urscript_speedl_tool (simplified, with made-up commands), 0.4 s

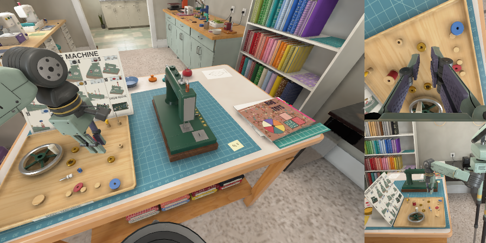R -254 363 287, 6 100 5, -5 5 -100, 19. Base. Head -17 43. Camera 482, 0 68 73, 100 0 0

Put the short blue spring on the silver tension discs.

speedl(in_tool([-0.177, 0.064, 0.081, -0.04, 0.03, -1.07]), a=5)
rq_move(215)
set_base([0.000, 0.000, 0.000])
set_head([0.00, 0.00])
